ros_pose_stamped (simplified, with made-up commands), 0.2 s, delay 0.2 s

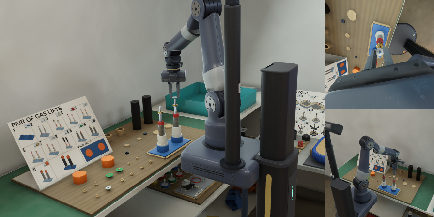R 401 -154 1080, 0 0 -100, -86 -51 0, 22. Base. Camera -616 1249 1589, 58 -75 -31, -80 -60 -6
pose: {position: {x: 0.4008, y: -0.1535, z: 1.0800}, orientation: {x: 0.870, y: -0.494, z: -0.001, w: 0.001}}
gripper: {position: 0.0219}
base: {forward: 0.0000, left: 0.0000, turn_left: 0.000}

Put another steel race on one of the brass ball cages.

pose: {position: {x: 0.3999, y: -0.1531, z: 1.0620}, orientation: {x: 0.870, y: -0.493, z: 0.000, w: 0.001}}
gripper: {position: 0.0006}
base: {forward: 0.0000, left: 0.0001, turn_left: 0.000}
